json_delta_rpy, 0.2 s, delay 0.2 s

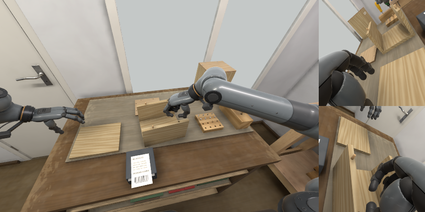R 474 -132 183, 0 0 -100, 46 89 0, 8, tips 17 29 108, 25 63 109, 6 44 75, -13 40 66. L 525 351 133, 10 -24 -97, -36 90 -26, 85, tips 17 4 123, 28 -97 125, 6 -98 125, -17 -97 122. Base. Head -8 43. Camera 132 -12 575, 73 -10 -68, -14 -99 0

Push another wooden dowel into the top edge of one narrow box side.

{"right": {"position": {"x": 9.5, "y": -42.4, "z": -0.2}, "rotation": {"roll": 0.4, "pitch": -0.1, "yaw": -4.5}}, "left": {"grip": 0.88}}
